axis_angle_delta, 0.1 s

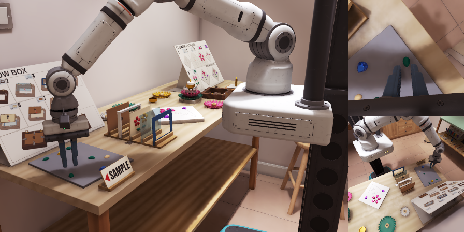R 526 452 811, 0 0 -100, 70 72 0, 16. Base. Camera -43 1089 1200, 36 -88 -31, -93 -37 0

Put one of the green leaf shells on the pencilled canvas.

position: 0.0 0.2 -2.2; rotation: -0.06 0.06 1.00 0.5
